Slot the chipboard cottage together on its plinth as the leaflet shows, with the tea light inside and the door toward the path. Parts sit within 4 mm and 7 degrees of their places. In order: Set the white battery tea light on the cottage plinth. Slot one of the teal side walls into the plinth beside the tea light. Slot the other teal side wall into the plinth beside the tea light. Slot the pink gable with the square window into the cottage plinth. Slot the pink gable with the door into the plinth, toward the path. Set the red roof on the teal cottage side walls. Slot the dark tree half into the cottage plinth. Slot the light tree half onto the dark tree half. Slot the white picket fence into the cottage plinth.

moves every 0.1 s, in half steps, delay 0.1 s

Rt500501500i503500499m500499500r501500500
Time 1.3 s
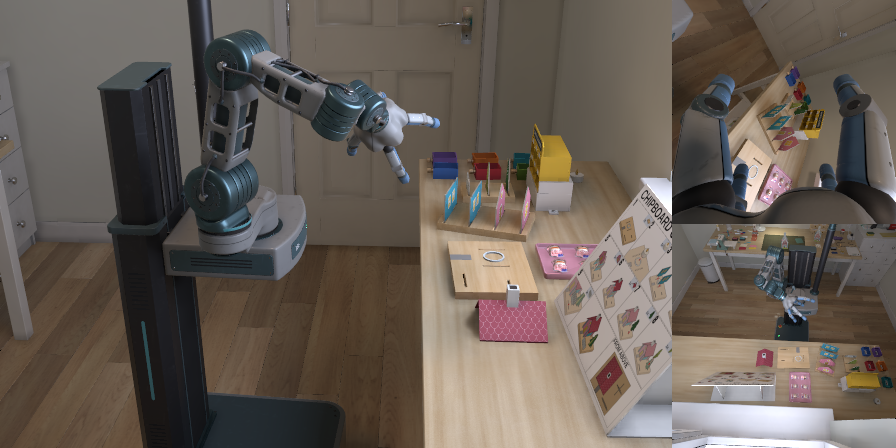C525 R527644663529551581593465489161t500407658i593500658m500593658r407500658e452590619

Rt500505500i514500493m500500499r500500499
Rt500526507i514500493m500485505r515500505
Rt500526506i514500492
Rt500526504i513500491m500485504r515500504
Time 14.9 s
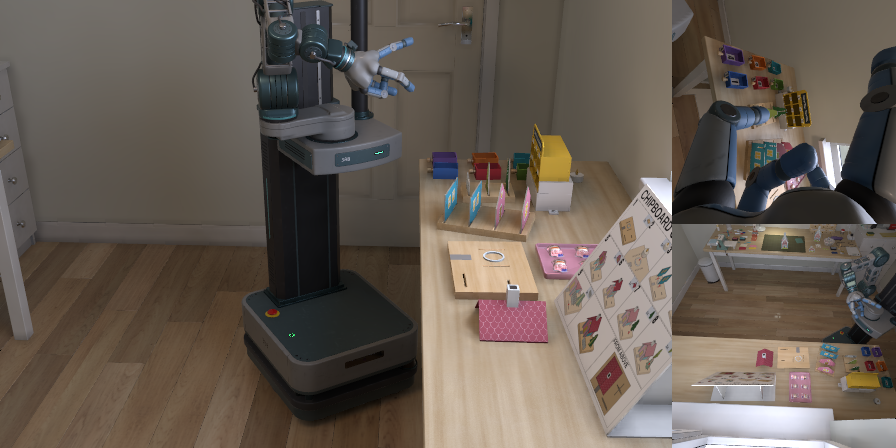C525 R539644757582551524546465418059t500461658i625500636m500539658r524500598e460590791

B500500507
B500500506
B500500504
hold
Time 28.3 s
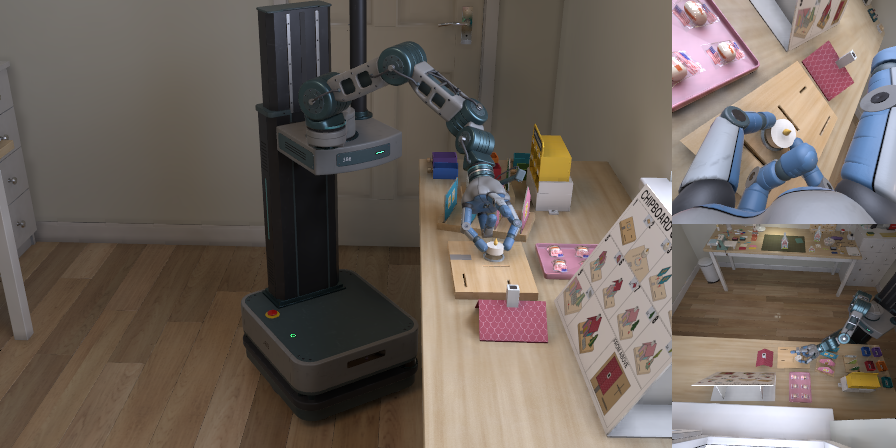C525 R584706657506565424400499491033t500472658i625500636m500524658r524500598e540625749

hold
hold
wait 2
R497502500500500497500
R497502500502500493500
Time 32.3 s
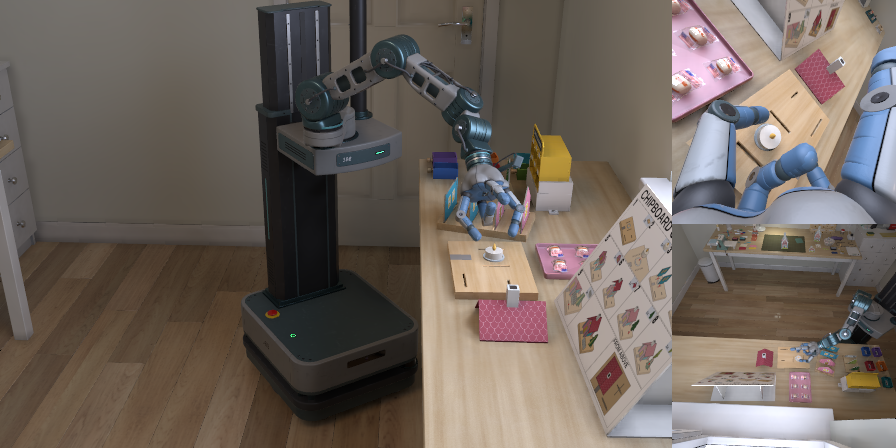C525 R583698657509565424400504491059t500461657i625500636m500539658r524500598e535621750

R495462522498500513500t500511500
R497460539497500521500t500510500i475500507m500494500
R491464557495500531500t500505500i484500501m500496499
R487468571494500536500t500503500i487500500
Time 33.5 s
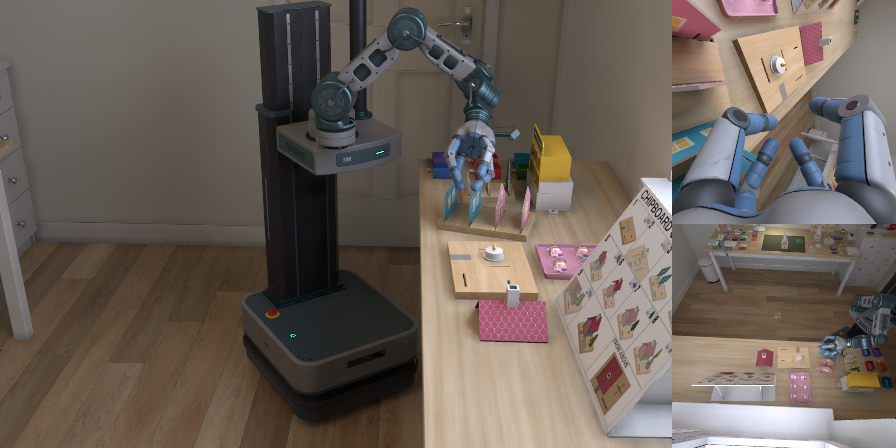C525 R573683701474558423415448490030t500475657i554500657m500524658r476500657e545609776

R483506572502502509500i488500500e499500535
R488510554i488500500
R490514535i488500500
R494514521501502502500i488500500
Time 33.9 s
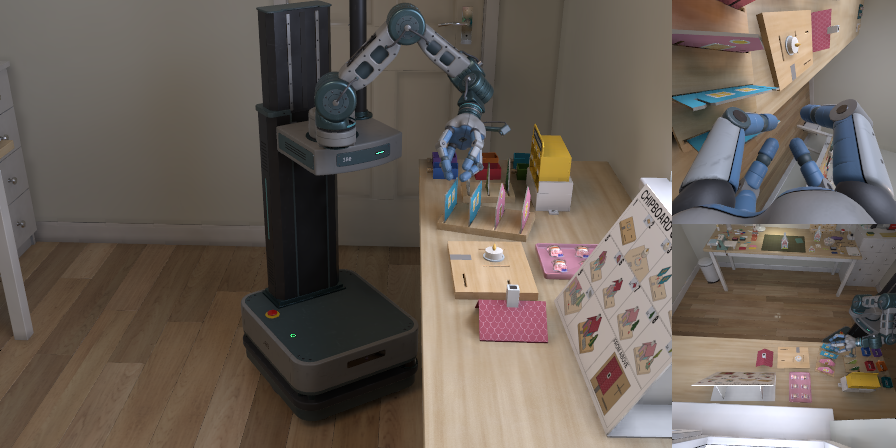C525 R570684716470557424418443489030t500475657i540500657m500524658r476500657e545608784

R498512513i488500500
R500508506t500503499i498500499m500497498r503500499
Rt500506498i497500497m500492496r508500497
Rt500499500i497500500m500501500r499500500
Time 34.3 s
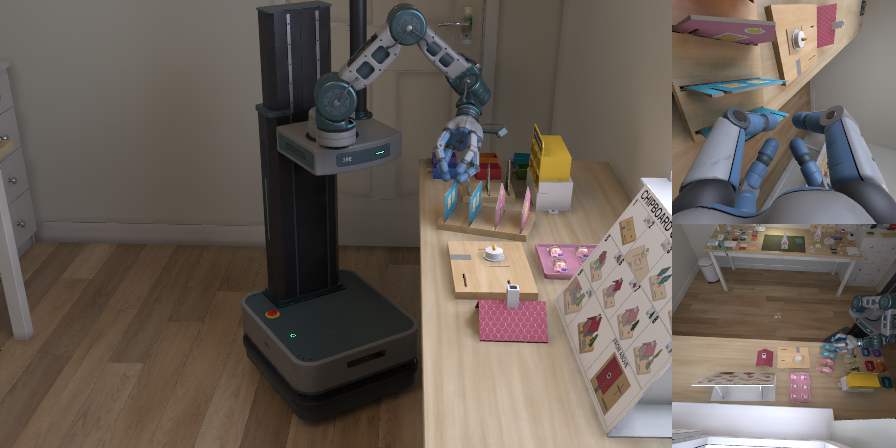C525 R569687719469557424419443490029t500476657i528500657m500524657r476500657e545609785

Rt500497501i496500501
hold
hold
R500510500501500502500
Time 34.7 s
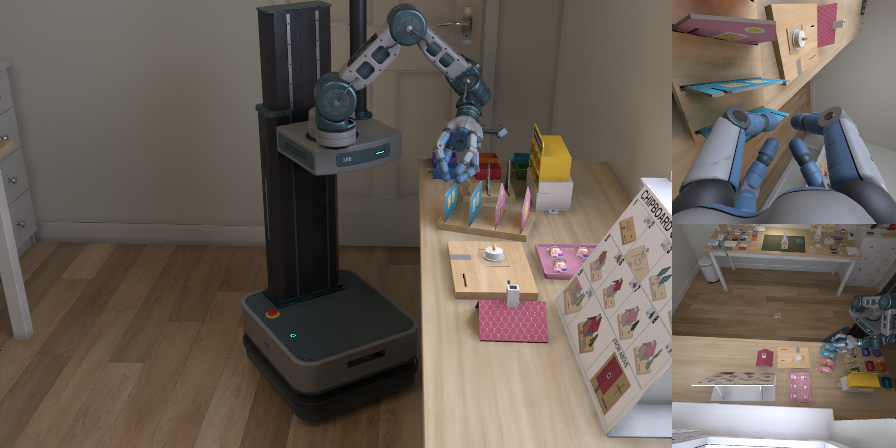C525 R569687719469557424419443490029t500475657i525500657m500524657r476500657e545609785

R500522500
R502536499
R500546500
R500542500
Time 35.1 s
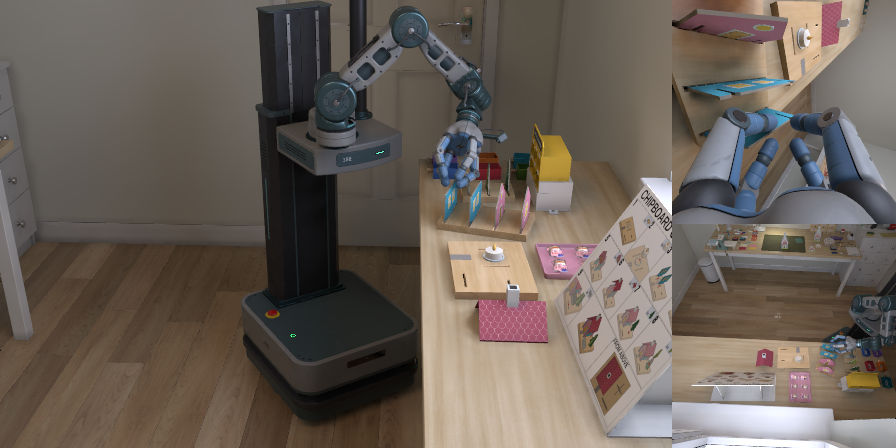C525 R569691719469558424419442489030t500475657i525500657m500524657r476500657e547611785

R501532502
R500518500
R500510500
hold
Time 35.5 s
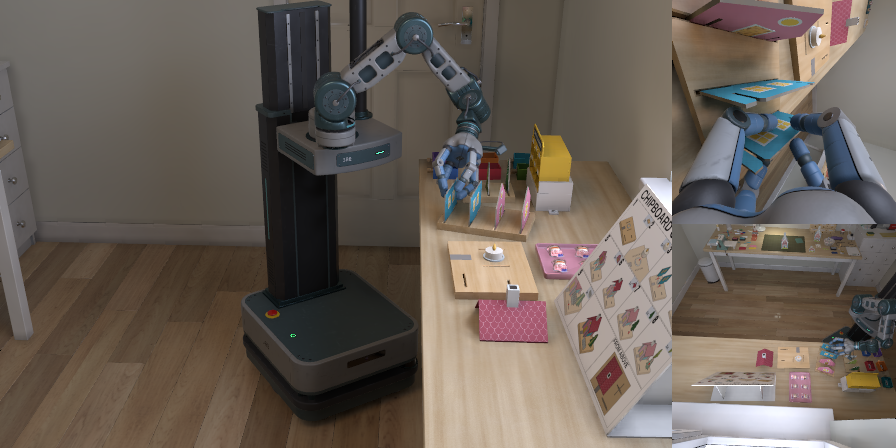C525 R569698719469557424419442490030t500475657i525500657m500524657r476500657e550614785

hold
hold
Rt500505500i495500500m500496500r504500500
hold
Rt500505500i495500500m500495500r504500500
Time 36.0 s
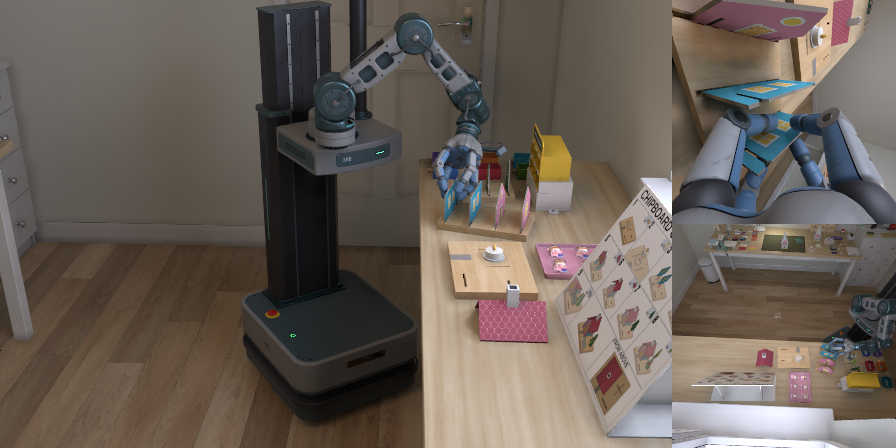C525 R569699719469558424419442489026t500478657i523500658m500523657r477500657e550615785

Rt500505500i495500500m500495500r504500500
Rt500505500i495500500m500495500r504500500
Rt500505500i495500500m500495500r504500500
Rt500505500i495500500m500495500r504500500
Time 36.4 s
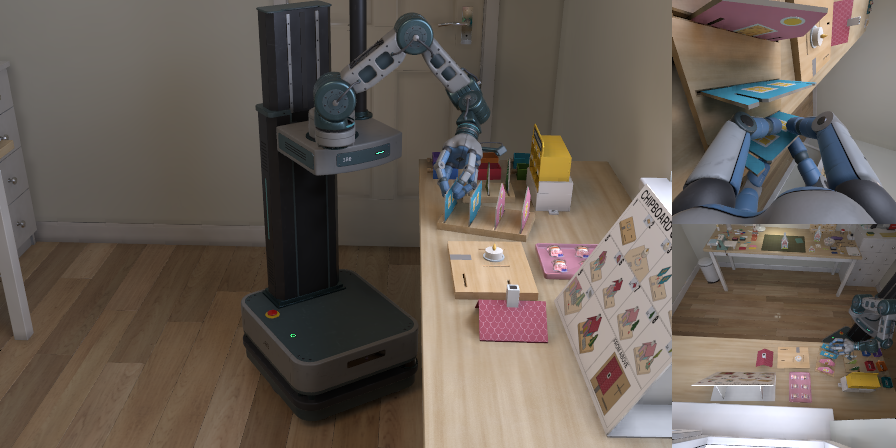C525 R569699719469558424419442489014t500484657i517500658m500517657r482500657e550615785

Rt500505500i495500500m500495500r504500500
Rt500505500i495500500m500495500r504500500
Rt500501499i498500499m500498499r501500499
Rt500509495i486500492m500486492r513500493
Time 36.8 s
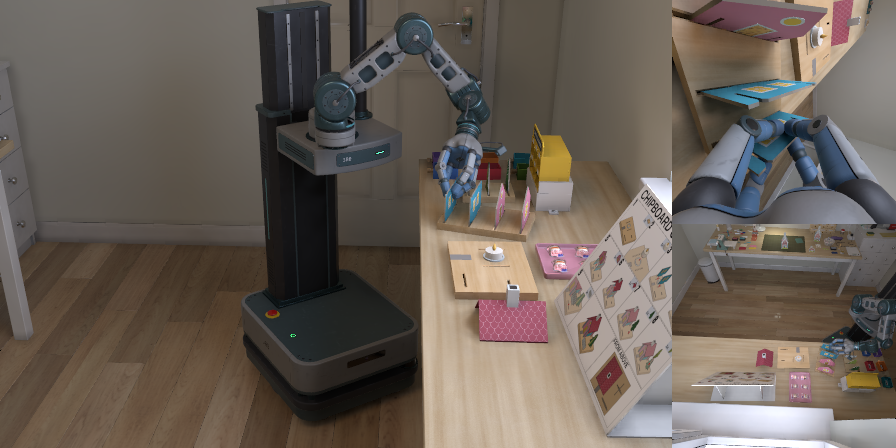C525 R569699719469558424419442489008t500488658i513500658m500514659r485500658e550615785

Rt500517489i474500482m500473482r525500484
Rt500523485i467500475m500466475r532500477
Ri468500476m500468476r530500478
R500496500t500521486i469500477m500469477r529500479
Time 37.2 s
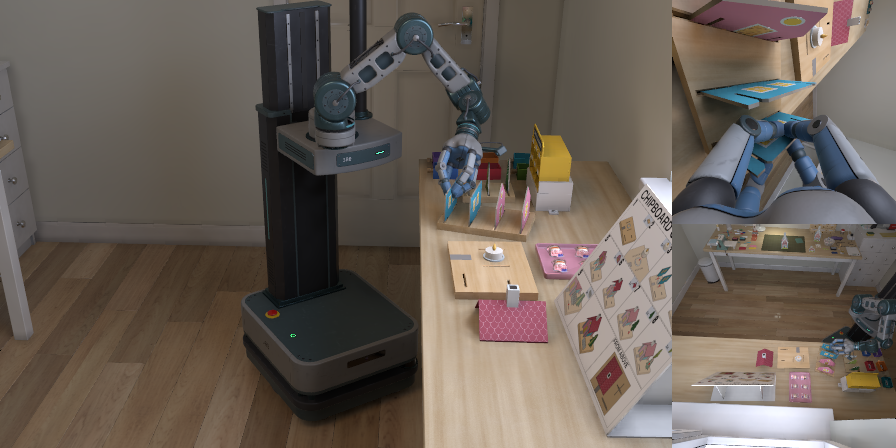C525 R569699719469558424419442489003t500490656i511500656m500511656r488500656e550615785

R498488501
R500476500
R499462498500498500500
R499450493500490500500
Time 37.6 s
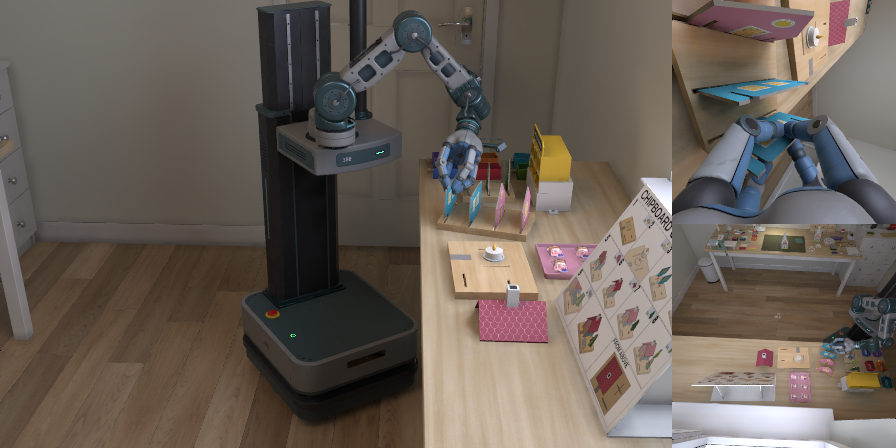C525 R569695719469558424419442489003t500490656i511500656m500511656r488500656e549613785

R500442487498480501500
R499446483498472501500
R497456481500466500500
R494468481500462500500
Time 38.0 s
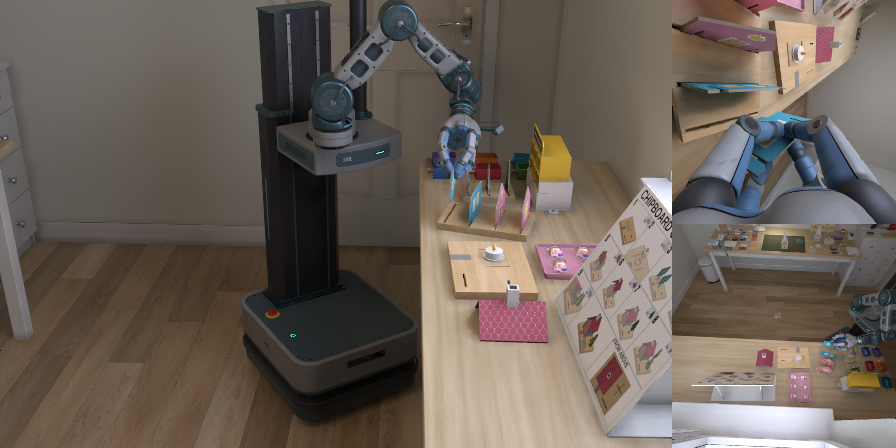C525 R570684716481557420422442477003t500490656i511500656m500511656r488500656e539605785

R493476482500460500500
R494482484500460500500
R494486484500462500500
R494490481500462500500
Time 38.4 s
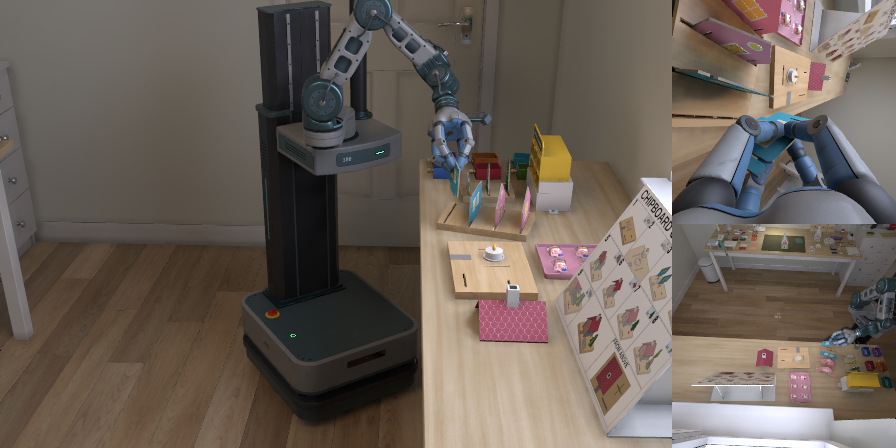C525 R569679713505557418432442455003t500490656i511500656m500511656r488500656e523598783

R496492477500460500500
R498494476502460499500
R498496473502460499500
R501498467500460500500
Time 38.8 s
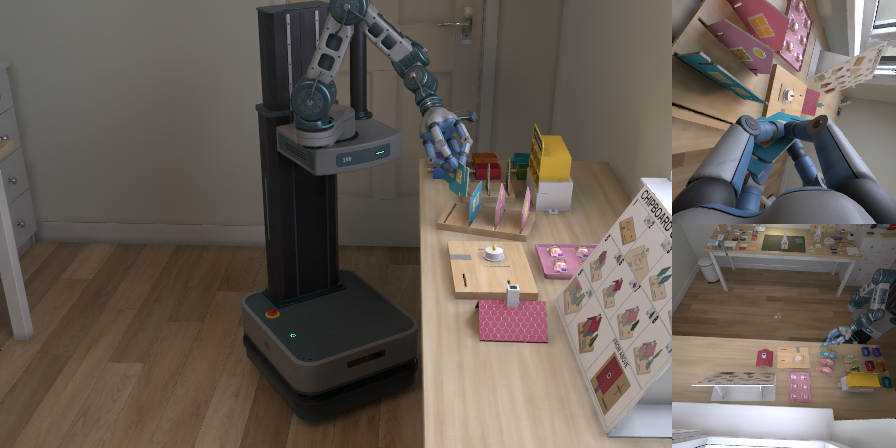C525 R569678708528557423448442438003t500490656i511500656m500511656r488500656e508594781

R503500463501462502500
R508500459503460500500
R509500455502460499500
R511500451502460499500
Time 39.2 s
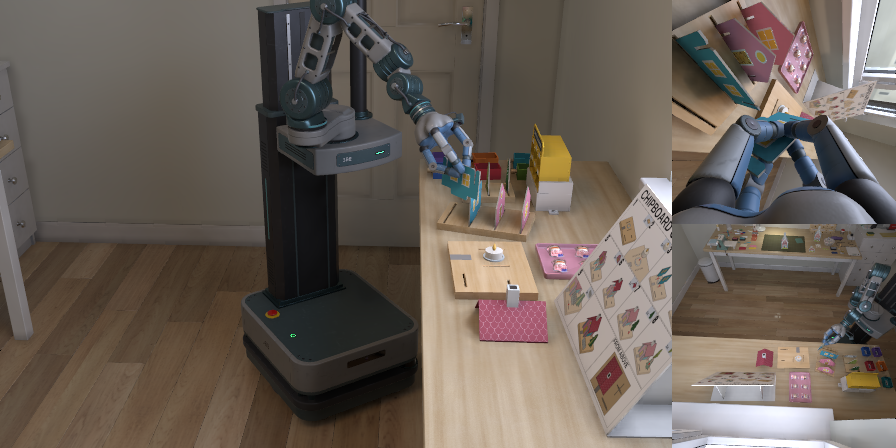C525 R571678701548558434468442425003t500490656i511500656m500511656r488500656e498593777

R514502446502460499500
R518504440502458499500
R518506438502458499500
R519508436500460500500
